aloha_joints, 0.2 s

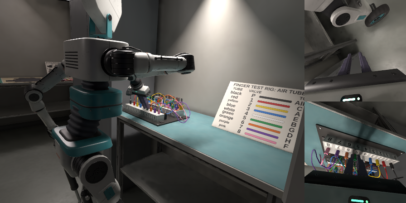R joints 92 11 -105 128 48 -87 110, 389 23 925, 56 14 -82, -20 98 3, 13. L joints -52 17 11 74 113 -27 -30, 63 372 513, 49 -19 -85, -77 36 -52, 30. Torso joints 374. Base. Camera -325 -834 1207, 65 73 -21, 75 -65 5
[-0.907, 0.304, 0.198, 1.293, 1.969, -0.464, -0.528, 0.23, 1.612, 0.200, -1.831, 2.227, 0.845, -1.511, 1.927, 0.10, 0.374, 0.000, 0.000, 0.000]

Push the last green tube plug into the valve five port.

[-0.907, 0.303, 0.199, 1.292, 1.970, -0.466, -0.531, 0.23, 1.614, 0.204, -1.820, 2.224, 0.864, -1.505, 1.917, 0.00, 0.374, 0.000, 0.000, 0.000]
